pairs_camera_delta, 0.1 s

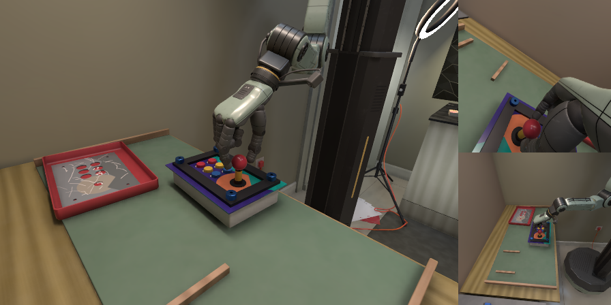R 22 14 557, -3 91 42, -84 20 -50, 24, tips 20 27 148, 20 86 150, 8 53 85, -13 49 79. Base. Camera 1166, 3 -91 -41

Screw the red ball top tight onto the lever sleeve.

position x=+0 y=+1 z=+0 rotation rx=-0.1 ry=-12.3 rz=-5.8 grip=-1 thumb thumb_x=+0 thumb_y=+0 thumb_z=+0 index index_x=+0 index_y=+0 index_z=+0 middle middle_x=+0 middle_y=+0 middle_z=+3 ring ring_x=+0 ring_y=+0 ring_z=+0 | base forward=+0 left=+0 turn_left=+0.0
